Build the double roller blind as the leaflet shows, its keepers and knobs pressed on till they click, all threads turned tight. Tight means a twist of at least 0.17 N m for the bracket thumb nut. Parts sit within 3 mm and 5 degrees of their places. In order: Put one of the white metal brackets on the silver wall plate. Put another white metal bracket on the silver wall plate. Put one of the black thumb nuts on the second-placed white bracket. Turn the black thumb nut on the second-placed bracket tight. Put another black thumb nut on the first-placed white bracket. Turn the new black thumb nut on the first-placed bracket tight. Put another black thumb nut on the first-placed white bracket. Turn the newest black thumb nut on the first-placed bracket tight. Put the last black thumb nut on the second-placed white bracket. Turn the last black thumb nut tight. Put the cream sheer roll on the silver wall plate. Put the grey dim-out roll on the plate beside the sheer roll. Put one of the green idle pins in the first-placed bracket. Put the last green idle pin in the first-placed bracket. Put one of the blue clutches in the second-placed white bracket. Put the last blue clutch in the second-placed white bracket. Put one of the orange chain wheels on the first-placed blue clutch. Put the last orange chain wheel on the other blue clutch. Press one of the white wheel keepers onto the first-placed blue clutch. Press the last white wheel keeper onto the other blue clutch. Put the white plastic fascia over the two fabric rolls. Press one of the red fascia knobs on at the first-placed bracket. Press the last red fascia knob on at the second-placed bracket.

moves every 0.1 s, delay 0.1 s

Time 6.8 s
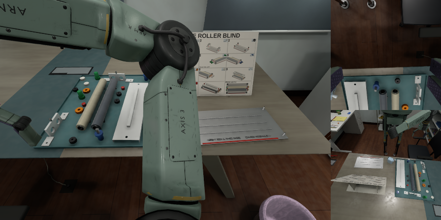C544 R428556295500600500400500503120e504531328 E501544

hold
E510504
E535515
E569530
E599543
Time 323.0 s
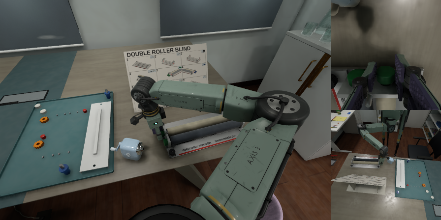C545 R495636357516599505471500596030e566562314 E502545

hold
hold
hold
R493499498498500508500
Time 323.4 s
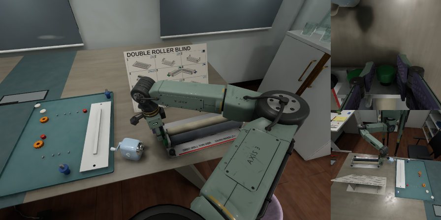C545 R495636357515599504471500596034e566562314 E502545

R486499497495499516500
R487499497496499513500
R491499497
R495500495
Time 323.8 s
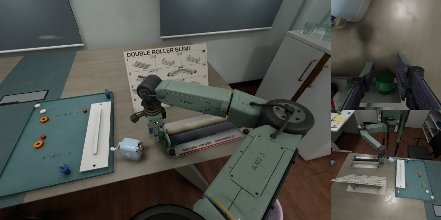C545 R491635356500600500470500595034e569567312 E502545

R499500494
R503500493
R504500493
R505500496
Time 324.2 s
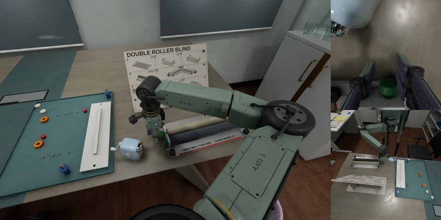C545 R491635354500600500470500595034e570567310 E502545

R506500500
R506500502
R506500502
hold
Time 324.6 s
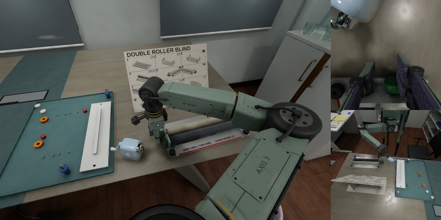C545 R493635354500600500470500595034e572567309 E502545

hold
hold
R496488499
R491474497500500500496
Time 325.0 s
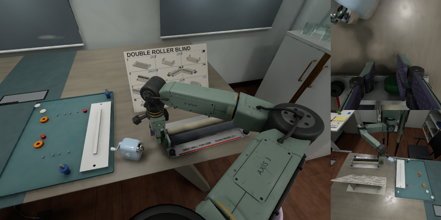C545 R494635354500600500470500595034e572566309 E502545

R486463495501496500500
R483461492501491500500
R477457489501484501500
R471457486502479502500
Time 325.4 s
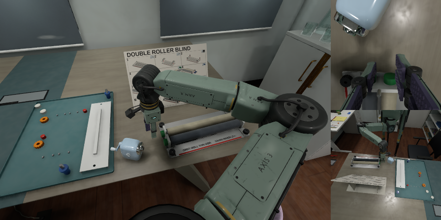C545 R487619351500600501462499592030e568558311 E502545

R466460483503475502500
R462464481503472501500
R459470480504470501500
R456475479505469501500
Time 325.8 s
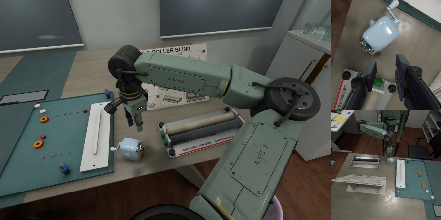C545 R472603344496600506430494571030e560552317 E502545

R453480477505466501500
R451485476506464500500
R451492476506464500500
R451498476507464500500
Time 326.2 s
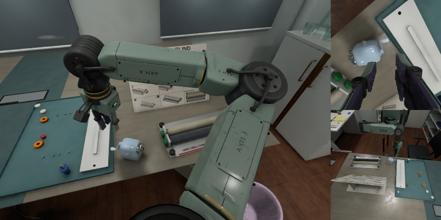C545 R452595334492599511405489528030e544549326 E502545

R451505476507465499500
R450511475508465498500
R454519478508467498500
R456526478508468498500e456512515
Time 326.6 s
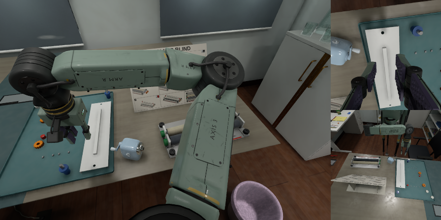C545 R432598324488598516403492476030e525549334 E502545

R462532481507472499500
R468534484506477499500
R476528488505483499500
R484519492503489499500
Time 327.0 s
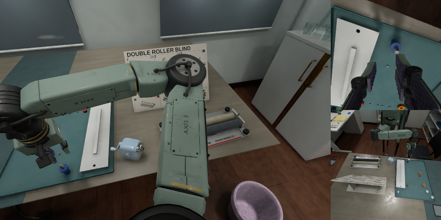C545 R416611316483597520420499440030e509554338 E502545

R493509497501495500500
R498503499
hold
hold
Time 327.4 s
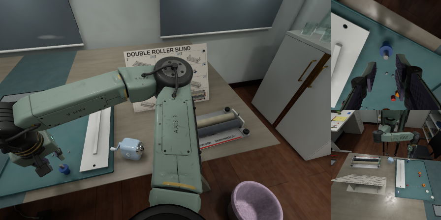C545 R413614315483596521424500435030e507555338 E502545

R498510502
R497520504
R497523504
R498519502
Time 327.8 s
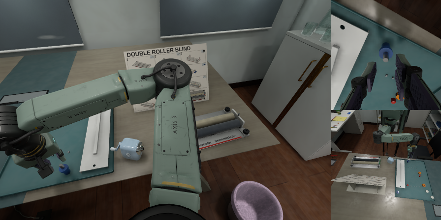C545 R413619316483596521424500435030e506558339 E502545

R499516501
R500515500
R500513500
R500512500
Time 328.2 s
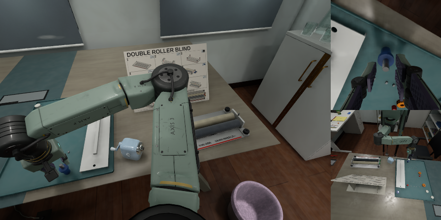C545 R412626316483596521424500435030e505561339 E502545

R500507500
hold
hold
R500500500500499500470
